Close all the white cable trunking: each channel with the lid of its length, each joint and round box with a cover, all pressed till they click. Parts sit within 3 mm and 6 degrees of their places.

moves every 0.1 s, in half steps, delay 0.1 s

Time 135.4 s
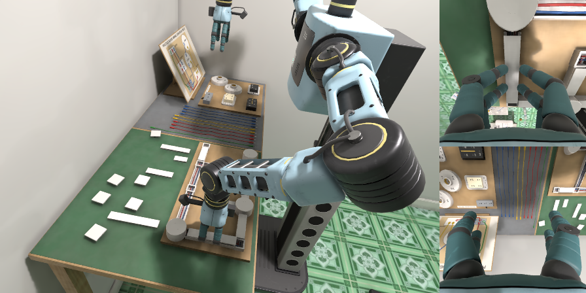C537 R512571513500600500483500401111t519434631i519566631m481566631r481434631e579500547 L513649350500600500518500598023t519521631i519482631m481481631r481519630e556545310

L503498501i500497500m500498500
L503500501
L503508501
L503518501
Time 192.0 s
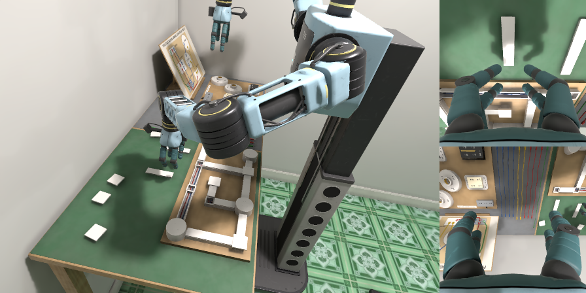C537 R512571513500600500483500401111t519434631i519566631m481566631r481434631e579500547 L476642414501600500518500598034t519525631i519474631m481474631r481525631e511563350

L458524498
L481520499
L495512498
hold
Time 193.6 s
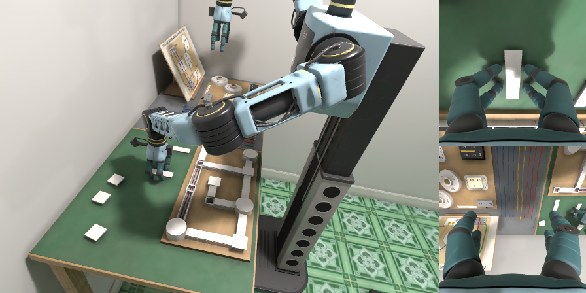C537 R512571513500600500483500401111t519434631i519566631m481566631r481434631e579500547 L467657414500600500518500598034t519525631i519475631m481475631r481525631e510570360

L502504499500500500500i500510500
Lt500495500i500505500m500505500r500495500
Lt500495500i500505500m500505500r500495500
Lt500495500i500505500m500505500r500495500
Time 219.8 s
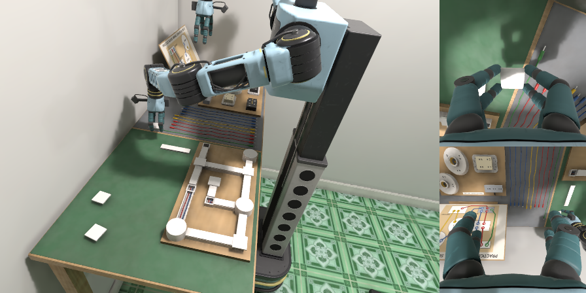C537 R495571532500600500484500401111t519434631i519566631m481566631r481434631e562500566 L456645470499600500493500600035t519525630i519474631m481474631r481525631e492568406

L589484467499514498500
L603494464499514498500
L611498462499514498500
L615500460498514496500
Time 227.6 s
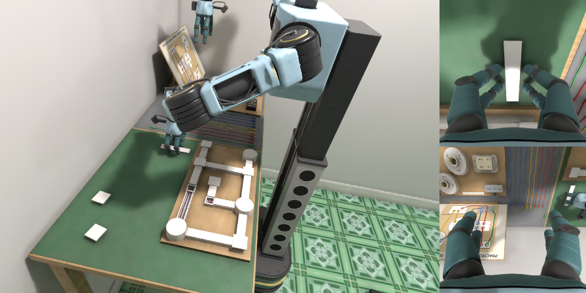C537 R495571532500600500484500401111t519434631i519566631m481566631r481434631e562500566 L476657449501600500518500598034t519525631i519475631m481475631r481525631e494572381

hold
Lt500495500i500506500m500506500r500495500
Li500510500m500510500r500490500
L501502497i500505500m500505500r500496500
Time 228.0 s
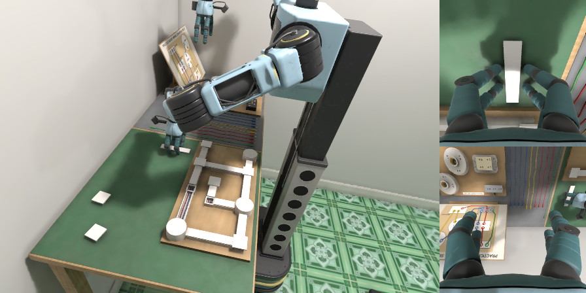C537 R495571532500600500484500401111t519434631i519566631m481566631r481434631e562500566 L476657449500600500518500598033t519524631i519475631m481475631r481524631e494572381

Lt500495500i500505500m500505500r500495500
Lt500495500i500504500m500501500r500501500
Lt500496499i500507498m500507498r500493498
Lt500486494i500524490m500524490r500477490
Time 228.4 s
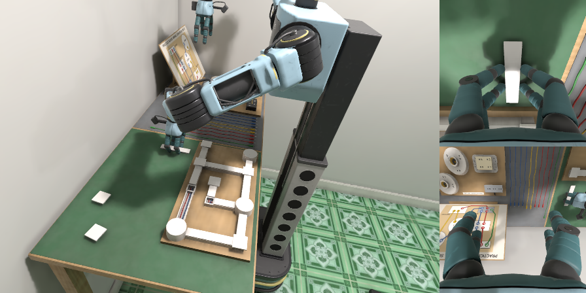C537 R495571532500600500484500401111t519434631i519566631m481566631r481434631e562500566 L476657449500600500518500598023t519519631i519480631m481480631r481519631e494572381

Lt500478489i500536480m500536480r500465480
L502500499i500535480
L503488501m500534481r500468482
L502470499500498500500t500481491i500534481
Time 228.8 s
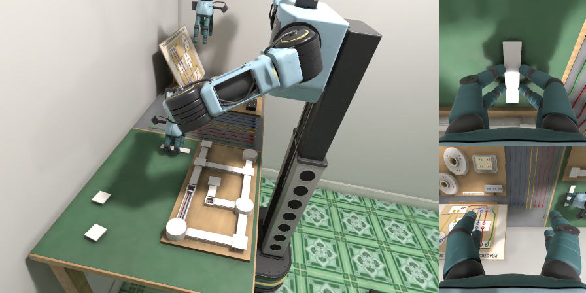C537 R495571532500600500484500401111t519434631i519566631m481566631r481434631e562500566 L476657449500600500518500598018t519516630i519482631m481482631r481517630e494572381

L503444496500492500500
L503428489500484500500
L507430476500472500500
L509442458500462500500
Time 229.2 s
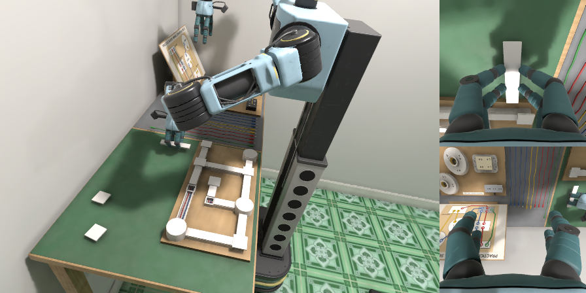C537 R495571532500600500484500401111t519434631i519566631m481566631r481434631e562500566 L476650449500600500514500599018t519516630i519482631m481482631r481517630e493569378

L514464442499456498500
L516484430499454498500
L519496419499454498500
L521500413499452498500
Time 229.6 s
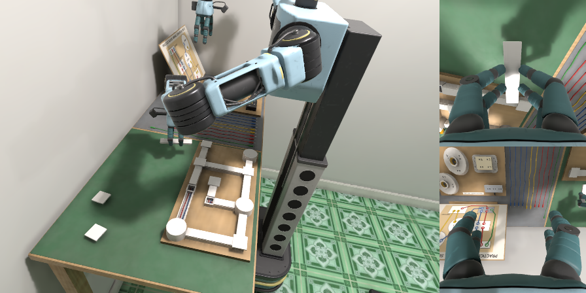C537 R495571532500600500484500401111t519434631i519566631m481566631r481434631e562500566 L478642440500600500489500599018t519516630i519482631m481482631r481517630e495566369

L522500411499452498500
L522500411499454498500
L522500411500454500500
L522500411500454500500
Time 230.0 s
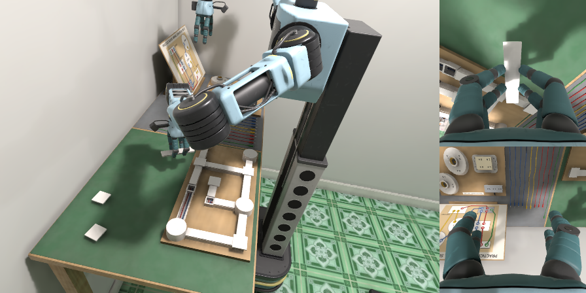C537 R495571532500600500484500401111t519434631i519566631m481566631r481434631e562500566 L482642425500600500461500592018t519516630i519482631m481482631r481517630e503564355

L520500412497454499500e550472438
L520500412499454498500e552468444
L520500412499454498500
L521500413500454500500
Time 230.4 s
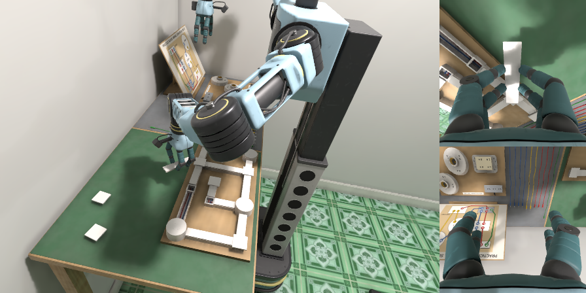C537 R495571532500600500484500401111t519434631i519566631m481566631r481434631e562500566 L485642409500600500437500578018t519516630i519482631m481482631r481517630e513559343

L521500413498454501500
L521498413497454499500
L523498412499454498500
L521500413499454498500
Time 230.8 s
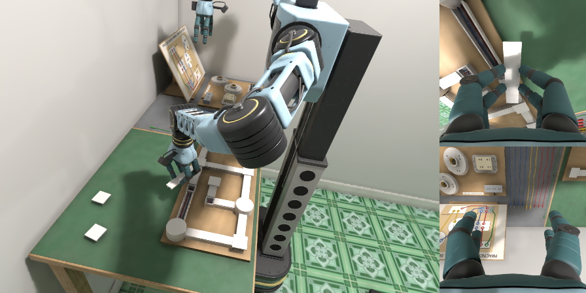C537 R495571532500600500484500401111t519434631i519566631m481566631r481434631e562500566 L489642394500600500418499557018t519516630i519482631m481482631r481517630e524553335

L518504421500454500500
L516508434500454500500
L511514453500462500500
L509518470497470499500i500535480m500534480
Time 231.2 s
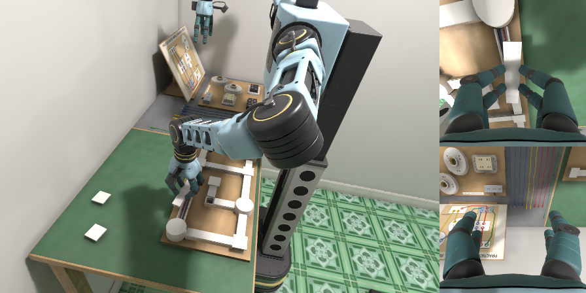C537 R495571532500600500484500401111t519434631i519566631m481566631r481434631e562500566 L492643380500600501405500531018t519516630i519482631m481482631r481517630e534548330

L505514484
hold
L502502499500498500500
hold
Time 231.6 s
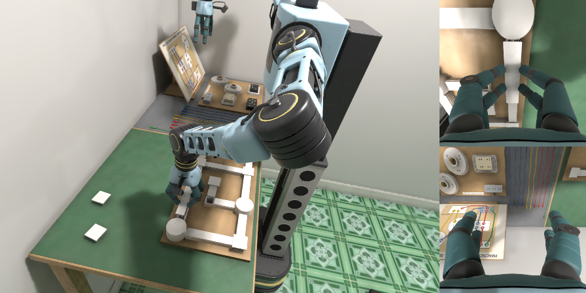C537 R495571532500600500484500401111t519434631i519566631m481566631r481434631e562500566 L493645376500600500402501519018t519517630i519482631m481482630r481517630e535547329

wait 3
L501498502
L502498504
hold
hold
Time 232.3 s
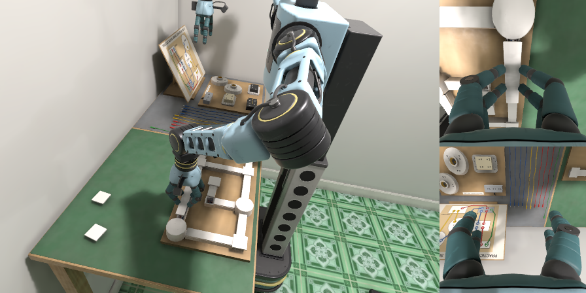C537 R495571532500600500484500401111t519434631i519566631m481566631r481434631e562500566 L493645376501600500402501518018t519517630i519482631m481482630r481517630e535547329

hold
L501508502
L500518500
L500524500
L503524501
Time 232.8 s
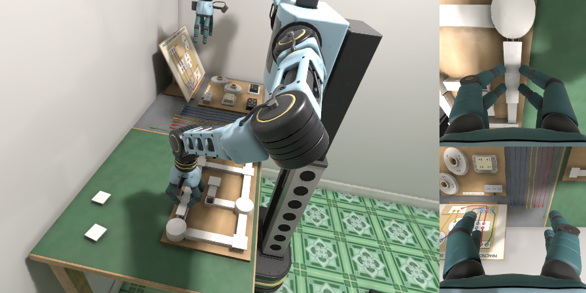C537 R495571532500600500484500401111t519434631i519566631m481566631r481434631e562500566 L493647376501600500402501518018t519517630i519482631m481482630r481517630e534548330

L503522501
L503518501
L503516501
L502514499
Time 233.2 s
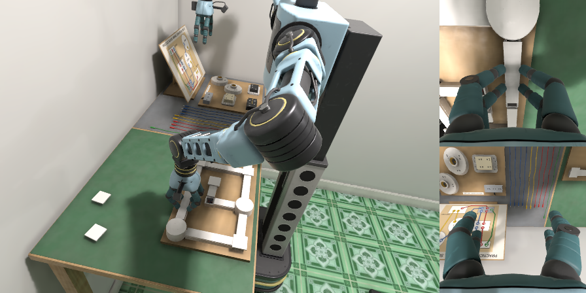C537 R495571532500600500484500401111t519434631i519566631m481566631r481434631e562500566 L493651376501600500402501518018t519517630i519482631m481482630r481517630e533550330

L502510499
hold
Lt500480491i500535479m500535480r500467482
hold
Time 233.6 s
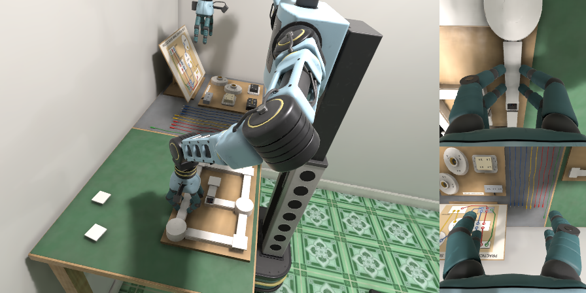C537 R495571532500600500484500401111t519434631i519566631m481566631r481434631e562500566 L493652376501600500402501518018t519517630i519482630m481482630r481517630e532551331

hold
L501512502
L501520502
L503524501
L501526502t500478489i500535480r500466480
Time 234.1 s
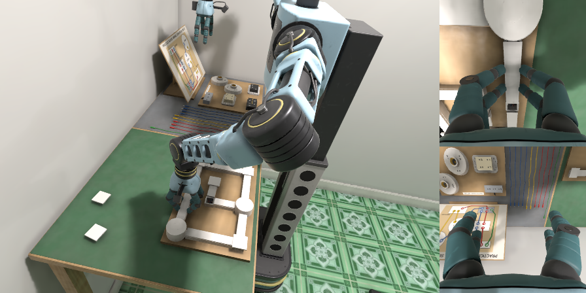C537 R496571532500600500484500401111t519434631i519566631m481566631r481434631e562500566 L493653376500600500402500518018t519517630i519483630m481483630r481517630e532551331

hold
L501520502i500535479m500535479r500465479
L501506502t500477489i500537478m500537478r500464478
L501492502t500476488i500538476m500538476r500463476
L501490502r500462476
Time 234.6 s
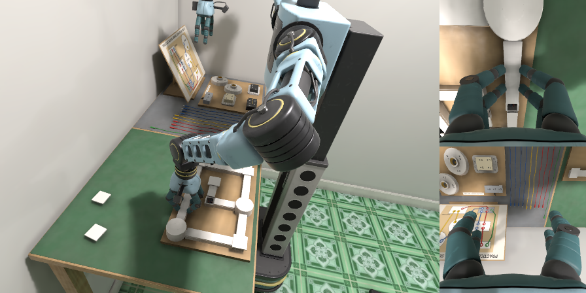C537 R496571532500600500484500401111t519434631i519566631m481566631r481434631e562500566 L493653376500600500402500518018t519517629i519483630m481483630r481517630e532551331

L501490502
Lr500463476
hold
hold
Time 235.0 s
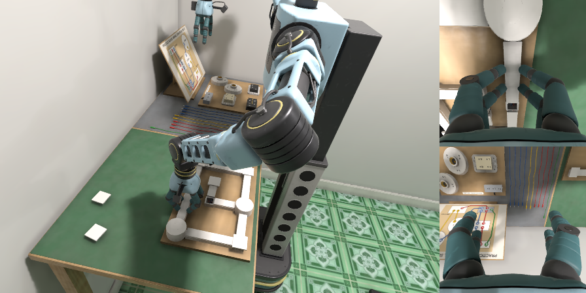C537 R495571531500600500484500401111t519434631i519566631m481566631r481434631e562500566 L493653376501600500402501518018t519517629i519482630m481483630r481517630e532551331

L501494502t500482492i500530484m500530484r500471484
L501498502t500494498i500511496m500511496r500489496
Lt500501500i500499500m500499500r500501500
L501492502
L501476502t500502500i500498500m500498500r500502500
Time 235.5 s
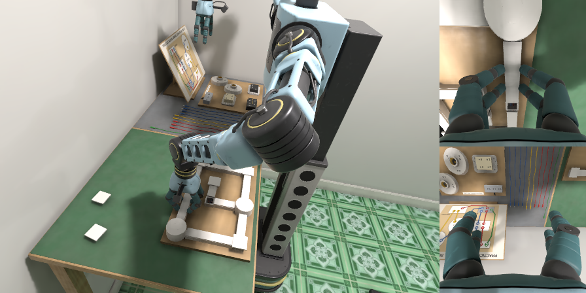C537 R495571532500600500484500401111t519434631i519566631m481566631r481434631e562500566 L492652376501600500402501518022t519518630i519480631m481480631r481518630e532551331

L497460499501502502500t500504500i500497500m500497500r500504500
L484450493501504502500t500512501i500488500m500488500r500513500
L469454485500508500500t500512501
L443464474500508500500r500509500
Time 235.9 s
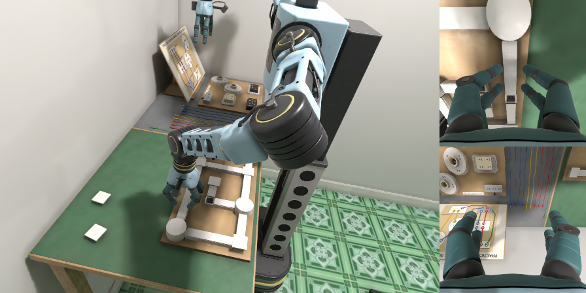C537 R495571532500600500484500401111t519434631i519566631m481566631r481434631e562500566 L491646376500600500402500520036t519526630i519474631m481474631r481526631e534548330

L423480467500510500500
L406490462500510500500
L398496460500510500500t500501500
L396498457500510500500
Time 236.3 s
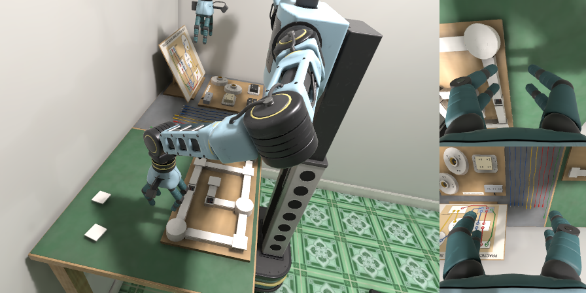C537 R495571532500600500484500401111t519434631i519566631m481566631r481434631e562500566 L477642370500600501403500526047t519532631i519468631m481468631r481531630e532548331

L396498457498510501500e446518527
L398498456499510503500
L396498457499508503500
L396498457499508503500
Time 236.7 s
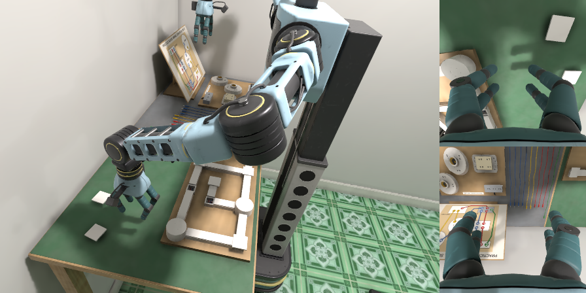C537 R495571532500600500484500401111t519434631i519566631m481566631r481434631e562500566 L458642362501600501405501531048t519532631i519468631m481468631r481532630e523552335

L399500457498510501500
L409504463497510504500
L424510469497510504500
L446518477
